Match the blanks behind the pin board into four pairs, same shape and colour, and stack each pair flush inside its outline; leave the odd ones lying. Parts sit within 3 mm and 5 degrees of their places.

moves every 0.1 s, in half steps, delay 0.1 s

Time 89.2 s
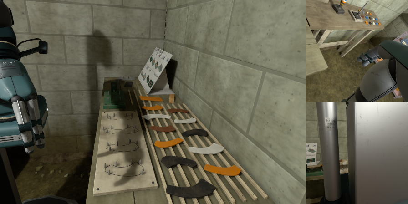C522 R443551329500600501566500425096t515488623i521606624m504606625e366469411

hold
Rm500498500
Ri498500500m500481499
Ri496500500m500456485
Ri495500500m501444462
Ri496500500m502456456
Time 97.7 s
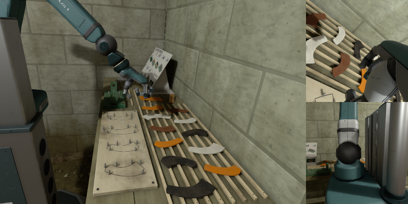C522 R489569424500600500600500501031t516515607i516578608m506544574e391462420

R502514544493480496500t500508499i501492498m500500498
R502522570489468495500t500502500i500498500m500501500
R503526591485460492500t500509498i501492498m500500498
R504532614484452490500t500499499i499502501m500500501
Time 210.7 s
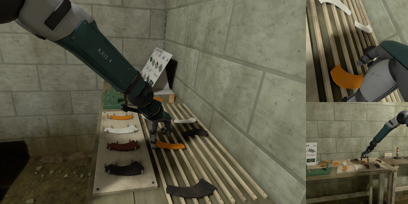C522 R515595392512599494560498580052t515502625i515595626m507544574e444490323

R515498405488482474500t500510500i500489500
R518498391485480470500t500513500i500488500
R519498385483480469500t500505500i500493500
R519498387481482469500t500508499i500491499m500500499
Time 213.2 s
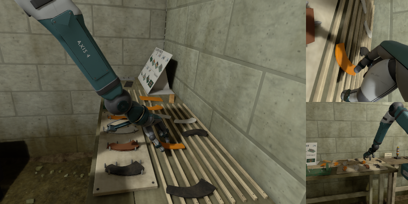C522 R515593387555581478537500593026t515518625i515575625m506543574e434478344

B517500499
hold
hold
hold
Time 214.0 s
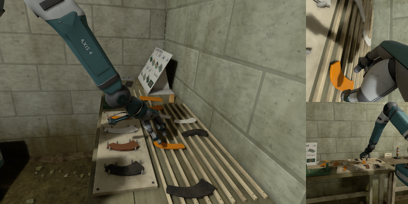C522 R514593395555581478538499593026t515518625i515575625m506543574e432478352

R499524504501502502500
R501534504
R501536502
R500528502
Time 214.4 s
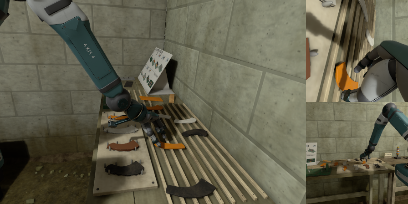C522 R514598396553582478538499592026t515518625i515575625m506543574e434480354

R500518500
hold
hold
hold
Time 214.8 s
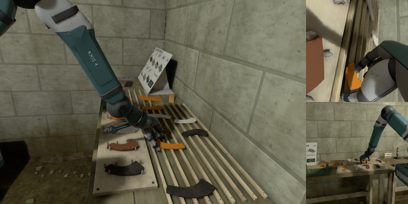C522 R514602396554582478538499592026t515518625i515575625m506543574e437482355

Rt500507500i500496500
hold
Rt500507500i500496500
Rt500506500i500496500
Rt500500499i500496500
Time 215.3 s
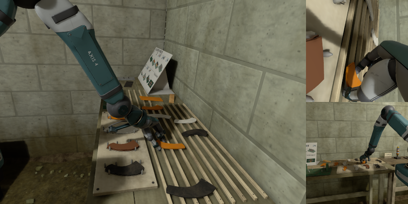C522 R514602396554582478538499592019t515524625i516572625m506543574e437482355

Rt500504499
Rt501509497i501492498m500500497
Rt501515496i501489497
Rt501513497m500500497
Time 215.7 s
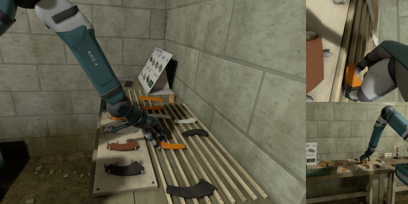C522 R514602396554582478538499592017t516526624i516570625m506544573e437482355

Rt500513497i501488497m500500497
Rm500500497
Rm500500497
Rm500500497
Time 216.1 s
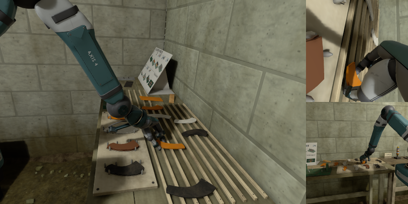C522 R514602396554582478538499592016t516526624i515570625m506544569e437482355

R500492500
R500480502502502500500m500500497
R497470503510508502500
R494466507518514504500m500500497
R493466513529522507500
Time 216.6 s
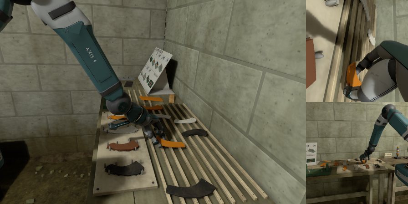C522 R514598396552583480540497591016t515526624i515570625m506544565e435480354

R492472515539528507500
R490474516547534509500m500501499
R490476516553534511500
R490476518554534513500
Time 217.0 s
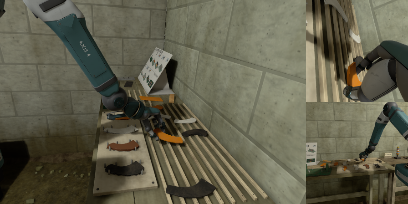C522 R512592399545589493558477579016t515526624i515570625m506544563e432477353

R490476518554532513500
R488476516554530513500
R488476516556528514500
R486478515558526514500
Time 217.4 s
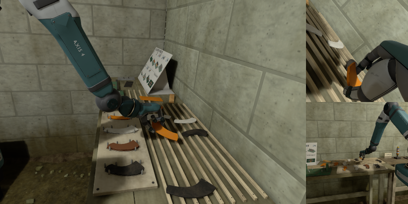C522 R509587404537591519576458550016t515526624i515570625m506545563e430476352

R488480516558524516500
R488482516558522516500
R488484518560520516500
R486490517560518516500
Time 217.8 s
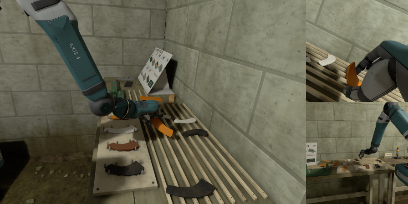C522 R507582408533581549587454516016t515526624i515570625m506545563e430476353

R486494517559516518500
R488498518561514519500
R488500518561512519500
R487502520561510521500
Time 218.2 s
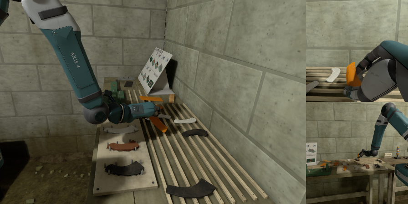C522 R504580413532558575593465488016t515526624i515570625m506545563e433480356

R487500520559506520500
R490500518554504517500
R490500514544502515500
R493502511532500512500
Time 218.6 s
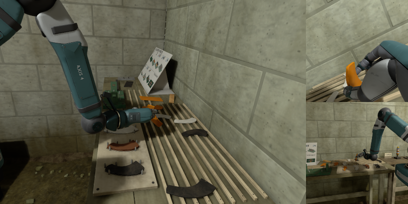C522 R501579417530527592595488473016t515526624i515570625m506545563e438487362

R496500507523500508500
R499500504513500505500
hold
hold
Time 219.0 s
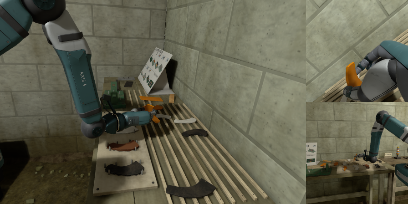C522 R500578419529512595596499471016t515526624i515570625m506545563e439490364

hold
hold
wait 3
R502514500
R500530500
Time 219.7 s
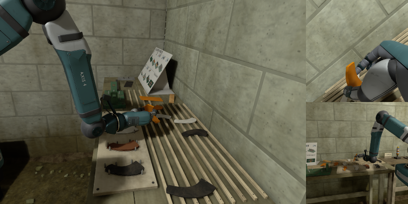C522 R500579419529512595596499471016t515526624i515570625m506545563e439490364

R494536484500502500500
R486532464496504499500
R483526453483504504500
R484520455469504511500
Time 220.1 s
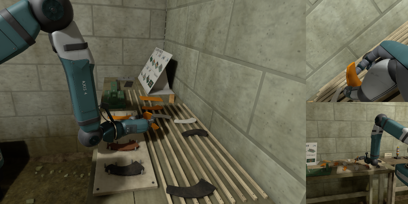C522 R498586414531514594595499469016t515526624i515570625m506545563e443494365

R491512467457500514500
R499504479451494515500
R503500488447490514500
R507500489447486514500
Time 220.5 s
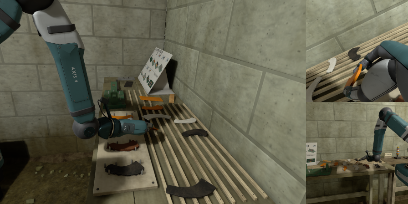C522 R497589408527545585596498471016t515526624i515570625m506545563e438485359

R511500490447484514500t502512497
R513500491448480512500
R514500491449476508500
R517502490451474507500
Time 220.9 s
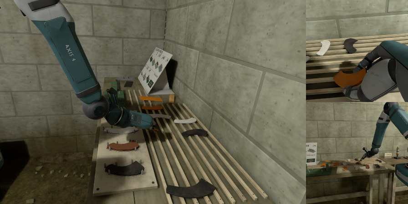C522 R498590405512575565599498484016t516526624i515570625m506545563e430476353

R521502491454470503500
R522504493454466501500
R526504496457464498500
R528504496460462497500
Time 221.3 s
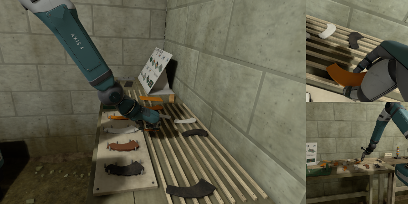C522 R502591403500592538600497508016t516526624i515570625m506545563e428474351

R528506496463460493500
R527506498465460490500
R528506503466458488500
R528506505468456486500
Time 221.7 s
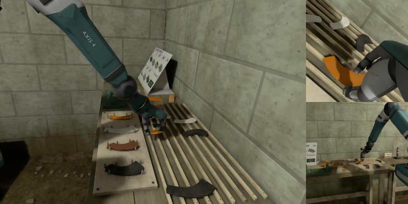C522 R508593402498599512593497536016t516526624i515570625m506545563e431476352

R527508507469456484500
R527508508472458481500
R524508510474458479500
R522508511475458476500
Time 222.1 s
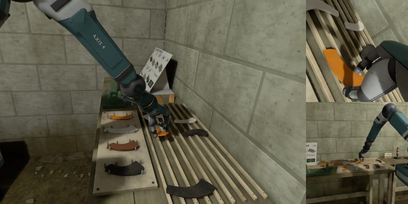C522 R514594403510599492577497564016t516526624i515570625m506545563e434480354

R522508511475458474500
R521510513476458472500
R519510515478460470500
R515510516481462467500
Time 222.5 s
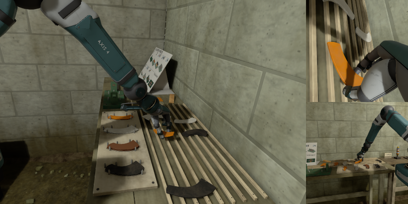C522 R519596405533593481554498584016t516526624i515570625m506545563e437483356

R511510513483468467500
R510512511487474470500t500512497
R510512509488478474500
R508514508491484479500
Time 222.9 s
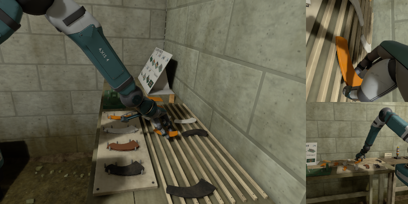C522 R522597408556581482534498594016t516526624i515570625m506545563e438485359

R507516504495490486500
R506516499498496493500
hold
R502504499
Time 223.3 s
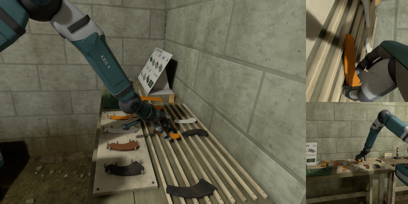C522 R524600409564575482528499596016t516526624i515570625m506545563e440488361

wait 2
Rt499509498i501491498
R500496500t500503500i501497500
R500486500t500499500i500501500
R500474498t500497500i500503500
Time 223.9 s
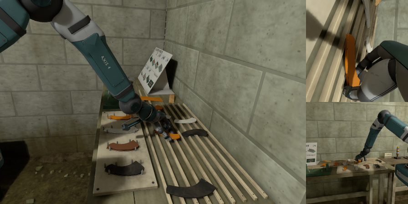C522 R524600409564575482528499596017t516526624i515570625m506545563e440488361

R500464498
R500462500
R500474500t500497500i500499500m500499502
R500490500i500500501m500499506
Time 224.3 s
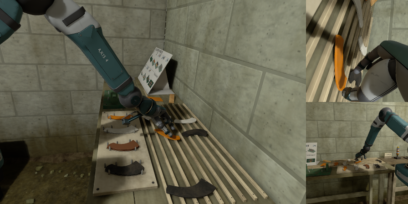C522 R524594409564575482528499596021t516523624i515573625m506545563e437485359

Rm500498507
Ri500501500m500499507
Rm500500506
R500502502503504505500m500501504
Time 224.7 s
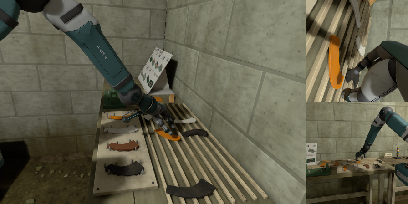C522 R524593409564575482528499596022t516521624i515573626m506543570e437484358

R497504503507508512500
R494504507510514519500
R494506509514520526500m500500501
R491508510517526531500
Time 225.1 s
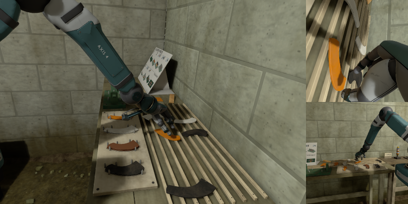C522 R523593410557580482533497594023t516520624i515574625m506543574e437484359

R491510512519530533500
R490512514517530533500
R491514512513528530500
R494518509511524523500
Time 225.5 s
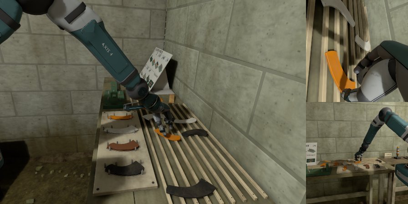C522 R520596412533593483552496585023t516520624i515574625m506543574e438485360

R496522507508518516500
R497522503504510509500
R498518501
R500510500
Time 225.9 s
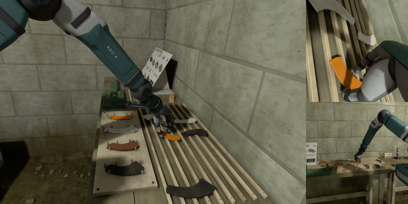C522 R519600414519597486563499577023t516520624i515574625m506543574e440488361

hold
R500500500
hold
Rt500504500i500496500
hold
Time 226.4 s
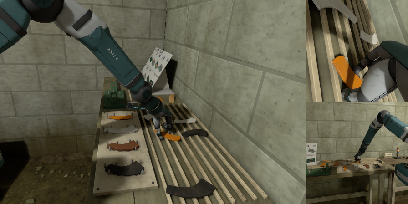C522 R519602414519597486563499577023t516520624i515574625m506543574e440489361

Rt500504500i500496500
Rt500504500i500496500
Ri500496500
Rt500504500i500496500
Ri500496499
Rt501514496i502486496m500500497
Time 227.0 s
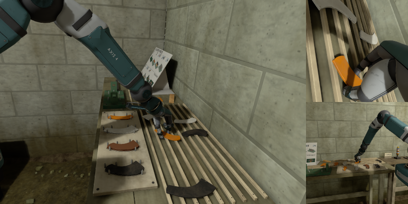C522 R519602414519597486563499577015t516526624i515568626m506543574e440489361

Rt502524492i504476492
Rt502527490i504474490m500500497
R500498500t502527490i504473490m500500497
R500490500m500500497
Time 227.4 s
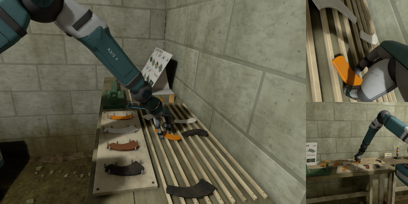C522 R519602414519597486563499577012t516528624i516567625m506543571e440489361

R500480502m500500497
R493464511500498500500m500500497
R484452525500494500500t506525491i499473489m500500497
R465452553500488500500
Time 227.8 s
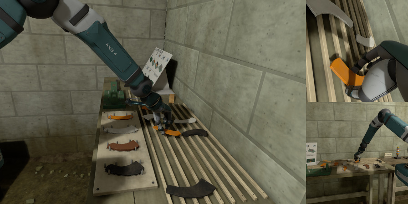C522 R518596415519597486563499578011t512529623i521567625m506543567e439487361

R448458578498482500500t508525491m500500497
R437464598498478500500
R431468609498476500500t509526491i497472489m500501498
R426468612499474498500
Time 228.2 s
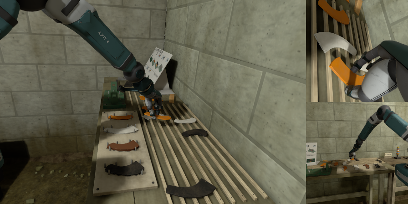C522 R507588431521597487552500586011t514529624i522566625m506543564e432483364

R425468614500474498500
R425468614500476498500t504527490i504474490m500501499
R426470612500476500500
R426470612498476500500
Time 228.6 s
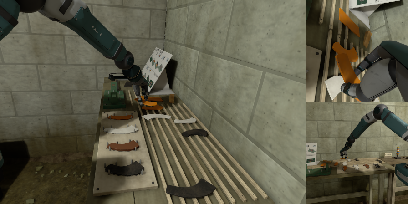C522 R493581454524597491535500594013t522528624i515566625m506545563e425484371

R425470614500478500500t499527490
R423480615500478498500
R423488615500478498500t498527490
R423494613500478498500
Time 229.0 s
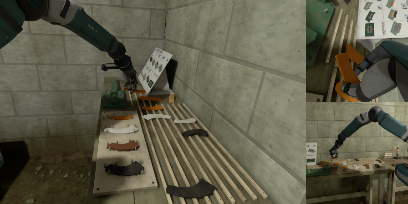C522 R478576478526596494519501598013t521528624i515566625m506545563e420489381

R425498614500480498500
R425500616500480498500
R425500614500480498500t498527490
R435500600500484498500
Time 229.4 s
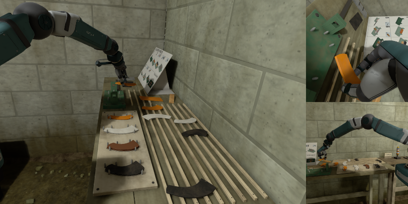C522 R462576501528596497505501600013t520528624i515566625m506545563e416501393

R445502582500488498500
R461508559502490499500
R474510541502494499500
R487506521
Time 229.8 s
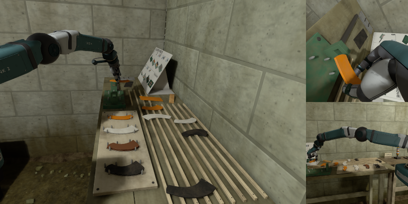C522 R452577516529596500496502600013t518528624i515566625m506545563e413521403

hold
Rt499526490i505473490
hold
B499500500
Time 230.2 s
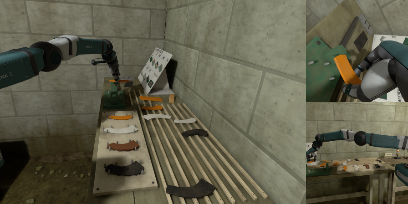C522 R451578518529596500495501600013t517528624i516566625m506545563e413528405

B494500500
B484500500
B471500501
Rt505526491 B459500501
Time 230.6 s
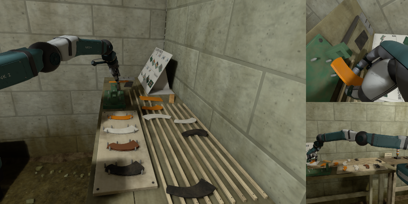C522 R452578514529596500495501600013t513528624i518567625m506545563e413528402

B449500501
Rt507526491 B441500501
B435500502
B432500502
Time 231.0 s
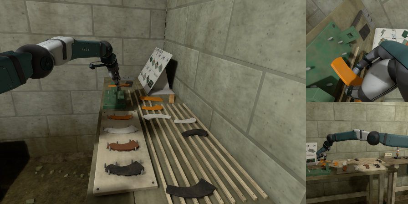C522 R456578493529596501495501600013t514528624i518567625m506545563e417528383

B432500502
B433500502
B437500502
B443500501
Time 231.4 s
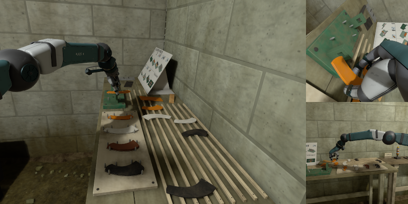C522 R461578465529596501495501600013t515528624i518566625m506545563e422528355

Rt505527490 B451500501
B461500501
B473500501
B485500500
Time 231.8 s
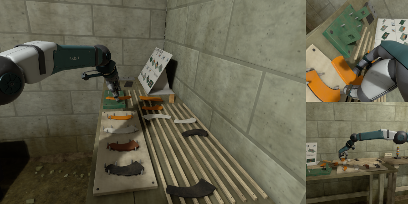C522 R464577447529596501494501600013t516528624i518566625m506545563e427528335

Rt505527490
hold
hold
hold
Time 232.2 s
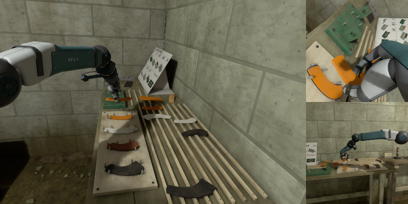C522 R465578445529596501494501600013t517528624i518566625m506545563e427528331

hold
B502500499
B506500497
B508500495
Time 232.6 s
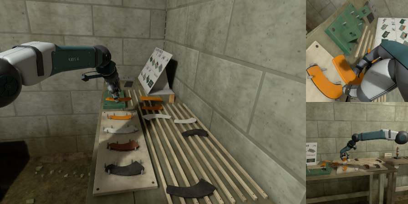C522 R465578445529596501494501600013t518528624i518566625m506545563e427528331

hold
hold
hold
hold
